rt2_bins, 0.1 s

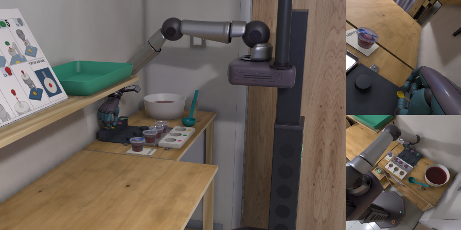R 662 149 48, 0 5 -100, 4 100 5, 10, tips 18 29 106, 18 65 107, 6 44 74, -10 40 66, -21 39 60. Base. Camera -175 1931 644, 29 -92 -26, -96 -30 0

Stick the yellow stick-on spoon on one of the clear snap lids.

0 128 128 128 128 128 128 228 128 128 128 128 128 128 128 128 128 128 128 128 128 128 128 128 128 128
